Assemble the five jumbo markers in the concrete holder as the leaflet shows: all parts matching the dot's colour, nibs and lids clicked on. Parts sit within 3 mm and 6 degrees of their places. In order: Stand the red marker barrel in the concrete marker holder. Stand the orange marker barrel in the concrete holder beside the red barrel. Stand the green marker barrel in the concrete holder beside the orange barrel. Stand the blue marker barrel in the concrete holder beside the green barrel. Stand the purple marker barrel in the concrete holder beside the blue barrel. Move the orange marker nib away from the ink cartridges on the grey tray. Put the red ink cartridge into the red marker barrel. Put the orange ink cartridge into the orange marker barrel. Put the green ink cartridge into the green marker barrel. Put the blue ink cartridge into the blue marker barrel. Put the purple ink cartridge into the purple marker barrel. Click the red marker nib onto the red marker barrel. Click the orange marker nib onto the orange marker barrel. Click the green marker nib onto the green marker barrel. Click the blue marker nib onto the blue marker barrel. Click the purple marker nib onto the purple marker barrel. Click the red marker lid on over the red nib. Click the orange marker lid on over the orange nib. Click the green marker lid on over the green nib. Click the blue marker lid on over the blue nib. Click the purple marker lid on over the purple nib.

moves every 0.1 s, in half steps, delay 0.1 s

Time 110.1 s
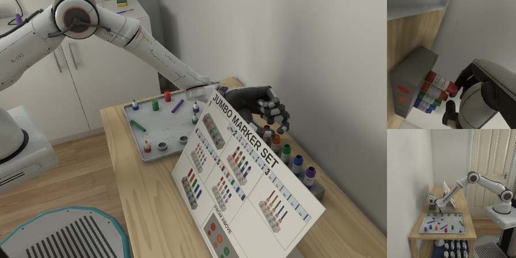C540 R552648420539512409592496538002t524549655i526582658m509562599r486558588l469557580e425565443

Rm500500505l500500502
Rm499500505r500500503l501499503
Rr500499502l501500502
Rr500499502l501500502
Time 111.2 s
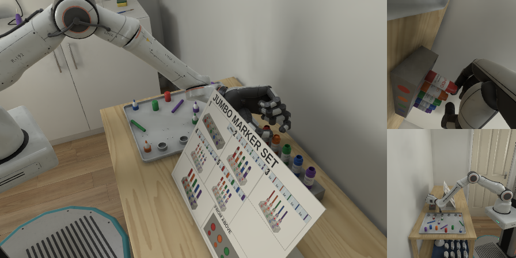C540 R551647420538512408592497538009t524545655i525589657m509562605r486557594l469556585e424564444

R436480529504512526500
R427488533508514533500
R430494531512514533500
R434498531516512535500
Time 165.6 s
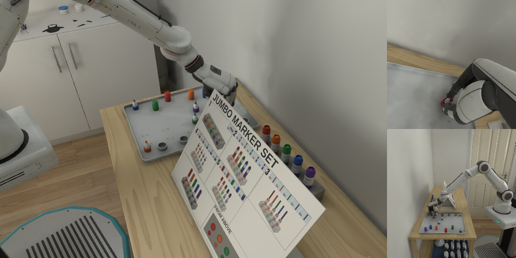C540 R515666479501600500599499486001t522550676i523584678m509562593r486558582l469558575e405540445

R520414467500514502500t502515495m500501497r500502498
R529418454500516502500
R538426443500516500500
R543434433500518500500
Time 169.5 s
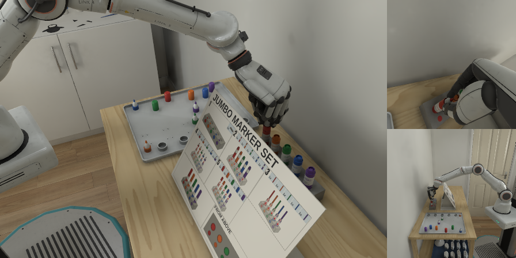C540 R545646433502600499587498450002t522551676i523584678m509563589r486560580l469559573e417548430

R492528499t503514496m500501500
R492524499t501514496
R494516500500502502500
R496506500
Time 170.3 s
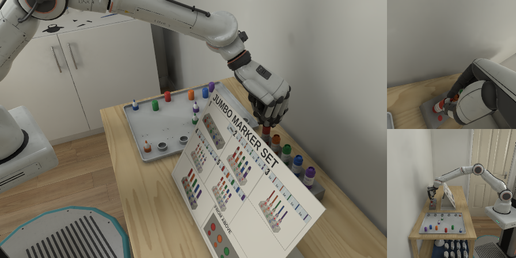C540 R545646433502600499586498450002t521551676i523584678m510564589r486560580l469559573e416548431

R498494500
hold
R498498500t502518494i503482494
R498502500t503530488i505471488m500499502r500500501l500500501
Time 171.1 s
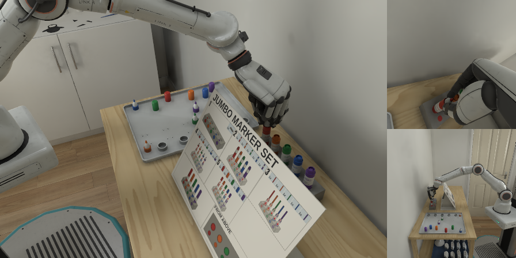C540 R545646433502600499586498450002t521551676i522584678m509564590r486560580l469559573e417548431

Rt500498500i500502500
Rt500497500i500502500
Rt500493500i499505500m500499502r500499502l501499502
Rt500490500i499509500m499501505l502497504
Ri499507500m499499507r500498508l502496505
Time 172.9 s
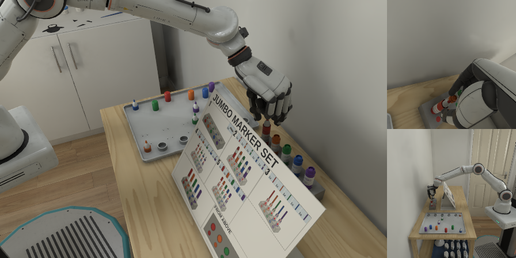C540 R545641433502600499586498450020t521538677i521596678m509561605r486557593l470555585e415547430

R476406520500508500500
R460404525500510502500
R440416530500512502500
R421434534500512502500
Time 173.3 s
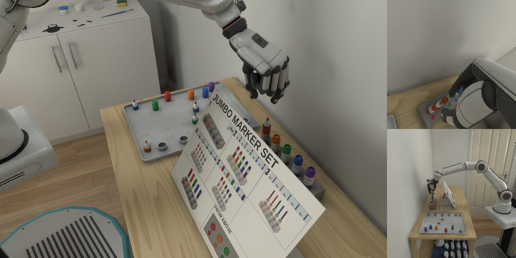C540 R541623437502600499583498445020t521538677i521596678m509561605r486557593l470555585e409540432

R405458535500512502500
R397480533500514502500
R391502532500514504500
R394516528500514504500
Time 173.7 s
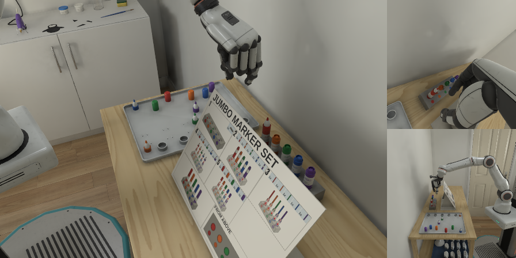C540 R522613444503600500577497437020t521538677i521596678m509561605r486557593l470555585e394529433

R392528524500514504500
R394534520500514504500
R397542517500514504500
R399548513500516504500
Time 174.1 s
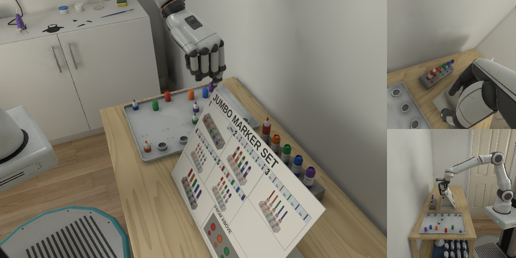C540 R500618450503600499571498429020t521538677i521596678m509561605r486557593l470555585e380522433

R401554509500516504500
R403560507502514504500
R406564501502514504500
R410566496500512504500
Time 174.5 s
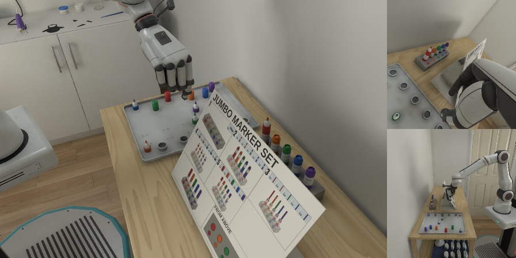C540 R479630452502600500562498422020t521538677i521596678m509561605r486557593l470555585e371519432

R415572490500512504500
R421576482502512504500
R432578471502512504500
R445576462500510502500
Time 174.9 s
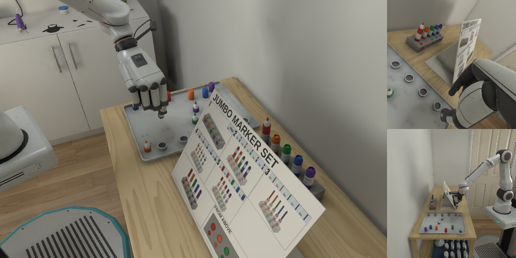C540 R461645450501600500555499416020t521538677i521596678m509561605r486557593l470555585e368519432

R463562459500506502500
R480542466500504502500
R491520479
R497506492
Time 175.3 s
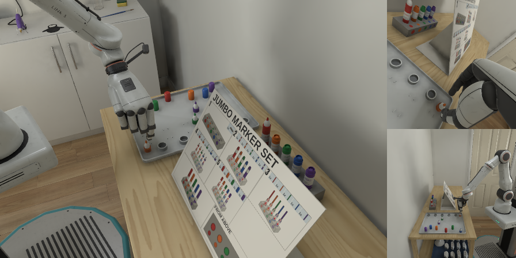C540 R452659443500600500550500414020t521538677i521596678m509561605r486557593l470555585e370519433

hold
hold
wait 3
R502500498
hold
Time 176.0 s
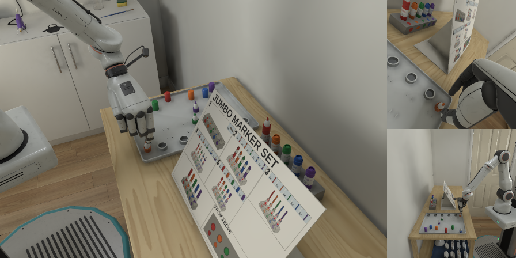C540 R452660442500600499550499413020t521538677i521596678m509561605r486557593l470555585e371520433

hold
hold
R498520500
R498542500
R498548500
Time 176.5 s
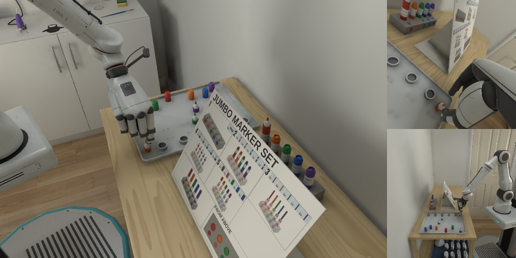C540 R452661441500600499550499413020t521538677i521596678m509561605r486557593l470555585e372520434

R498538500
R498520500
hold
R500498498502500500500
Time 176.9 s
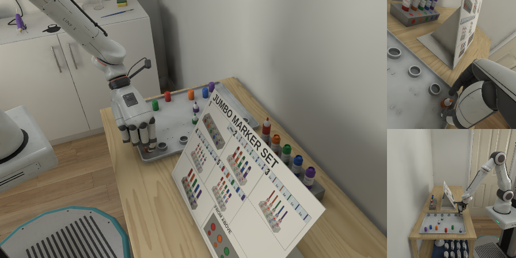C540 R452670442500600499550499413020t521538677i521596678m509561605r486557593l470555585e379523438

Rt501504500i500497500
Rt501506500i500495500
Rt500506500i500495500
Rt500505500i500495500
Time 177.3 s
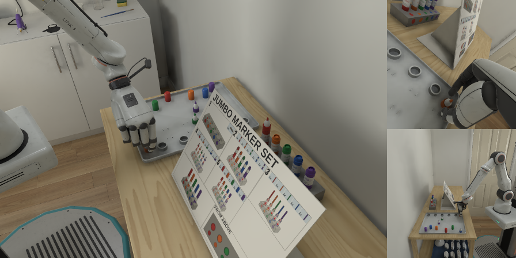C540 R452670441500600500550500413016t521541677i522594678m509561605r486557593l470555585e378523437

Rt500505500i500495500
Rt500505500i500495500
Rt500505500i501494500
R498500500t500505500i501494500
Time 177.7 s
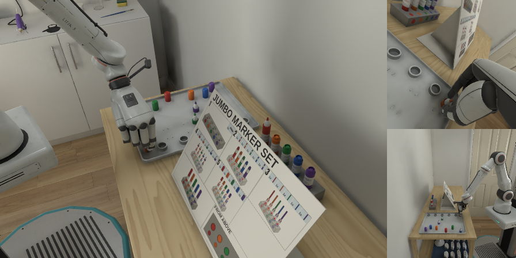C540 R452670441500600500550500413006t522547677i522588678m509561605r486557593l470555585e378523437

Rt500506500i500497500
Rt500505498i500496498l500500499
Rt500509497i501491497m500500496r500501497l500501497
Rt501512495i502487495r500500496l501501496
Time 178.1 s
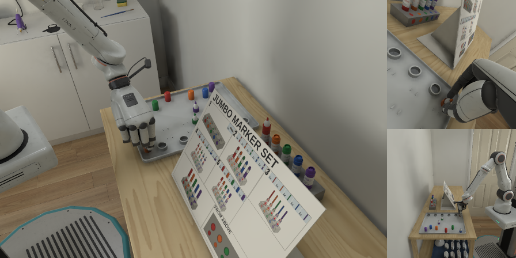C540 R452670442500600500550500413002t521550678i522586679m509562605r486557593l470555585e378523437

Rm500500495r500500496l501501496
Rt501513496i502487496m500500495r500500496l501501496
Ri502488497r500500496l501501497
Rm500500496r500501496l501501497
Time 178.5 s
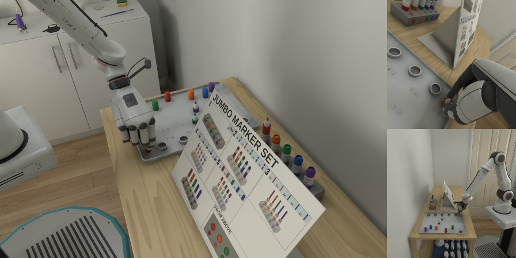C540 R452670442500600500550500413001t521550676i522584678m509562600r486557588l470556580e378523437

Rm500500496r500501496l500501497
R500494500t502514496i502487496m500500496r500501496l500501497
R500478500t502515495i502486495m500500496r500501496l500501497
R500456498500498500500t502516495m500500496l500501497
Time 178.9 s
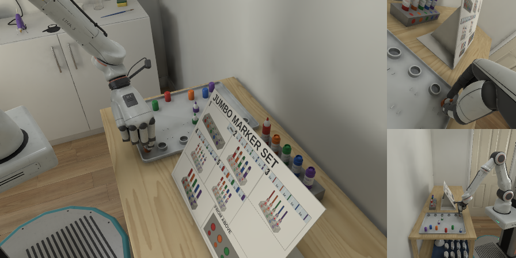C540 R452670442500600500550500413001t521550677i523584678m509562595r486558583l470558576e378523437

R502432498500496500500m500501496r499502498
R506412496500494500500
R512400497500492500500
R518396495500492500500m500501499r500502499
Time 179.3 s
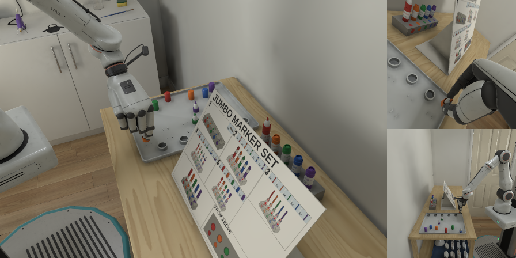C540 R453656441500600500552500415002t522551676i522584678m509563590r486560580l469559573e368518431

R524394496500492500500
R531400492500490502500
R539402491500490502500
R545404491500490500500
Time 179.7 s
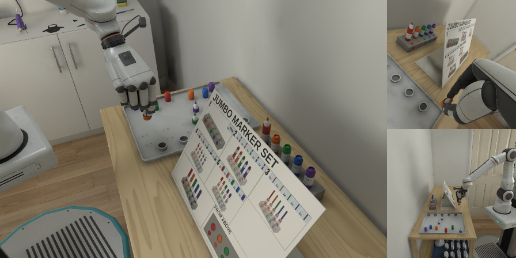C540 R458633441500600501558500419002t522551676i522584678m509564589r486561580l469559573e356516424

R551404490500488500500
R555412488498488500500
R565416487500488500500
R571422485500488500500
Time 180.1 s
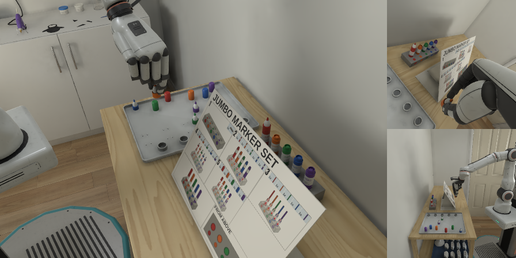C540 R468613438499600501565501424002t522551676i522584678m509564589r486561580l469559572e353516422

R577428484500488498500
R582434482500488498500
R588444482500488498500
R592454481500486498500
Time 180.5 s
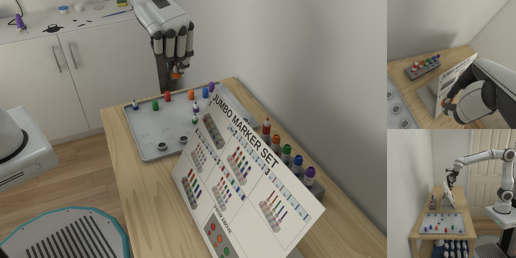C540 R485597435498600501572502430002t522551676i522584678m509564589r486561580l469559572e361517424

R596466479500486498500
R602474479500488496500
R602488479500488496500
R602502479500488496500
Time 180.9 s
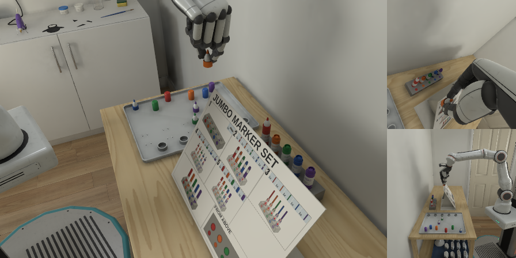C540 R506589431498600501578502438002t522551676i522584678m509564589r486561580l469559572e377521426

R602520477500488496500
R598536479502488496500
R588552482502488496500
R581564484500488494500
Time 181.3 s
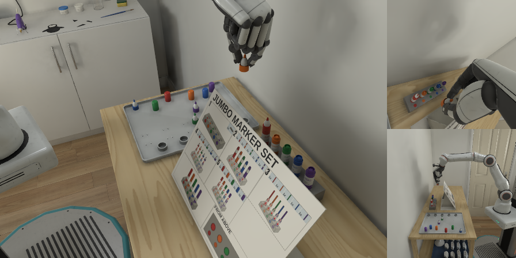C540 R528592427497600501584503446002t522551676i522584678m509564589r486561580l469559572e397530426

R569576487500490494500
R557586488500490496500
R545594489502490496500
R534600494502490496500
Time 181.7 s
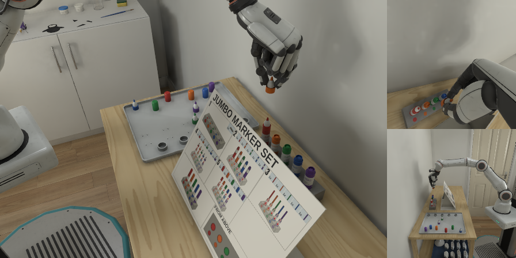C540 R544608423497600501588503453002t522551676i522584678m509564589r486561580l469559572e411541425

R522604496500492496500
R514602499500494496500
R506586500502494496500
R500568500
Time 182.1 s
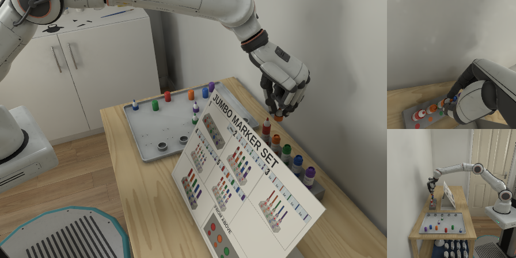C540 R550630422497600501591503460002t522551676i522584678m509564589r486561580l469559572e418549424

R498544502500498496500
R496528504
R496510502
hold
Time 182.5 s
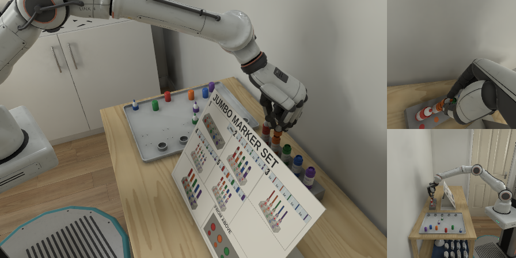C540 R551641422499600501592502462002t522551676i522584678m509564589r486561580l469559572e419551424

R498498500
hold
hold
hold
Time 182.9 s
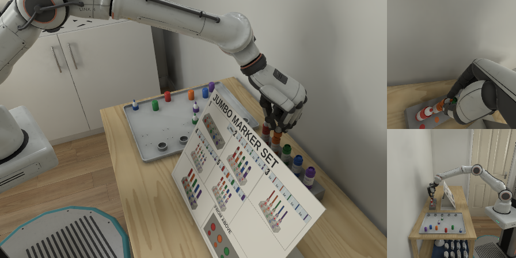C540 R551642422499600501592502462002t522551676i522584678m509564589r486561580l469559572e419551424

R496496502
hold
R496496502
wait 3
R496498502
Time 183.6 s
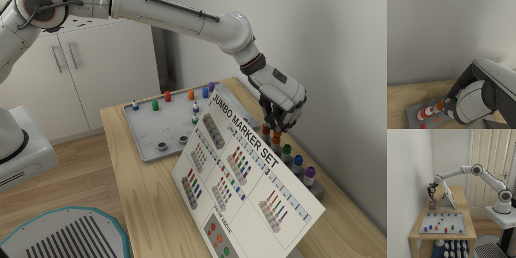C540 R551642422499600501592501462002t522551676i522584678m509564589r486561580l469559572e419550424

R496500502
hold
hold
hold
R496502502498500500500
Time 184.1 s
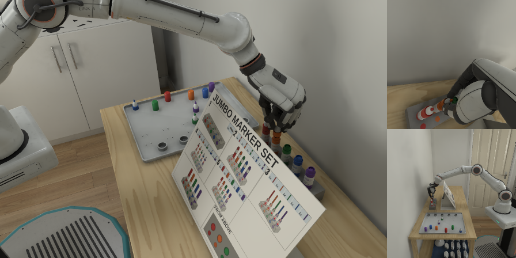C540 R551642422499600501592501462002t522551676i522584678m509564589r486561580l469559572e419550424

R496508502
R496510502
R498508500
hold
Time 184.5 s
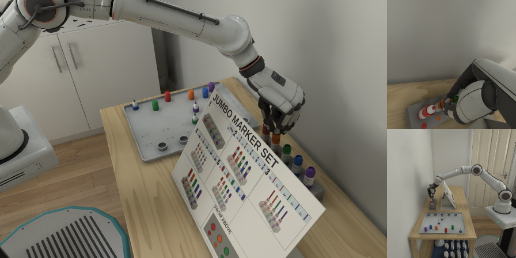C540 R550644423499600501592501461002t522551676i522584678m509564589r486561580l469559572e419551424

hold
hold
hold
R496506498
R494516498
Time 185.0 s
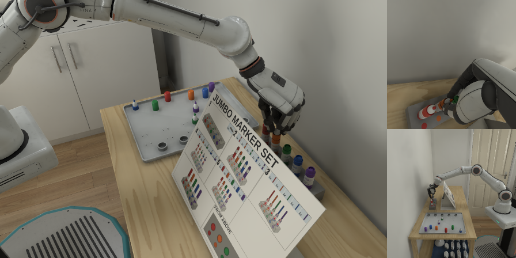C540 R550645422499600501592501461002t522551676i522584678m509564589r486561580l469559572e419551424

R494522500
R492526501
R492526499
R492522499
